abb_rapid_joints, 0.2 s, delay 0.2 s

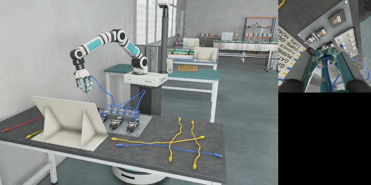R joints 15 42 69 12 74 -121, 690 -119 1045, -3 22 -97, -21 95 22, 8, tips 0 -12 145, 15 -5 146, 8 11 145, -5 8 146, -8 -3 146. Torso joints 698. Base. Camera 1951 868 1499, -87 -40 -29, -42 91 1
MoveAbsJ [15.4,42.1,68.9,12.4,74.2,-121.4], vmax, fine, tool0;
g_MoveTo 7.7;
Set_thumb [0.0,-12.2,145.1];
Set_index [15.4,-5.4,146.5];
Set_middle [8.2,11.3,145.3];
Set_ring [-5.0,7.9,145.9];
Set_little [-7.9,-3.1,146.1];
Set_torso [698.1];
Set_base [0.0,0.0,0.0];

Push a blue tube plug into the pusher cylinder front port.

MoveAbsJ [15.5,47.4,71.4,13.4,66.1,-123.6], vmax, fine, tool0;
g_MoveTo 18.9;
Set_thumb [0.0,9.5,129.6];
Set_index [-18.6,5.7,119.5];
Set_middle [-10.8,-14.8,120.4];
Set_ring [14.8,-20.2,117.9];
Set_little [23.0,7.9,118.2];
Set_base [-0.1,0.0,0.0];
